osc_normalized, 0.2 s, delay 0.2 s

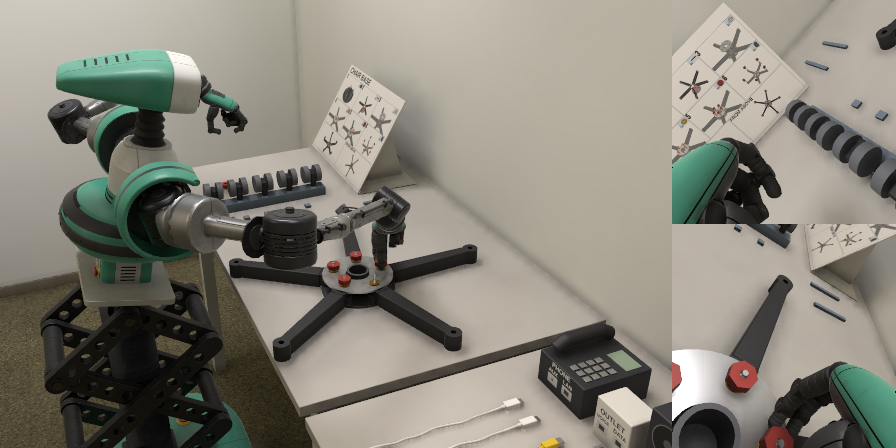R 545 -184 62, -1 0 -100, 37 93 -1, 21, tips 16 29 124, 24 65 125, 6 65 124, -10 42 56, -22 41 52. L 356 462 182, 1 1 -100, -97 26 -1, 21, tips 17 -22 107, 17 -72 108, 7 -44 75, -9 -40 66, -22 -39 60. Base. Camera -85 -1573 954, 31 83 -46, 93 -37 -3

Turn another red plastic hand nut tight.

[0.000, 0.003, 0.000, 0.007, 0.001, -0.417, 0.87, 0.000, 0.000, 0.000, 0.000, 0.000, 0.000, 0.000, 0.000, 0.000, 0.000, 0.000, 0.000, 0.000, 0.000, 0.000, 0.000, 0.000, 0.000, 0.000, 0.000, 0.000, 0.56, 0.000, 0.000, 0.000, 0.000, 0.000, 0.000, 0.000, 0.000, 0.000, 0.000, 0.000, 0.000, 0.000, 0.000, 0.000, 0.000, 0.000, 0.000]
